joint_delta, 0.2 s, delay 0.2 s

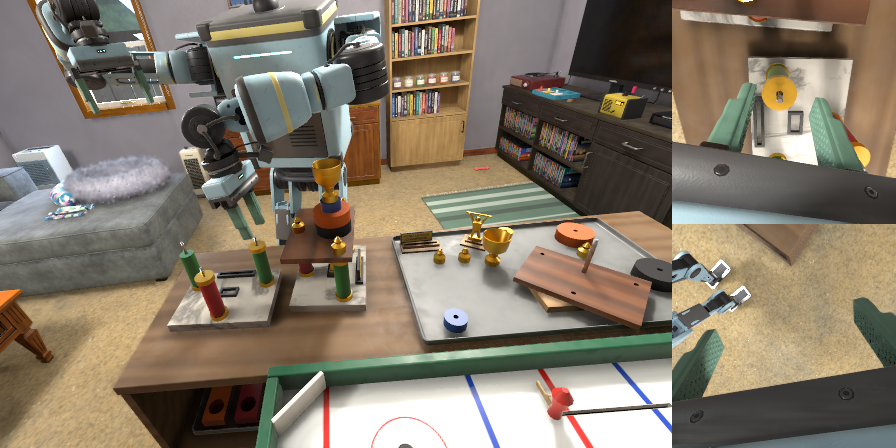R joints 110 66 -67 123 110 -98 -1, 361 -266 1200, 13 22 -97, 88 -47 1, 110. L joints 100 15 -97 75 84 -92 -29, 525 96 975, 0 19 -98, 100 0 0, 46. Torso joints 498. Base. Camera 1020 423 1301, -82 -25 -52, -23 97 -10

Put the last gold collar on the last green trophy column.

R501500501500501499501500 L546584528487550471530500
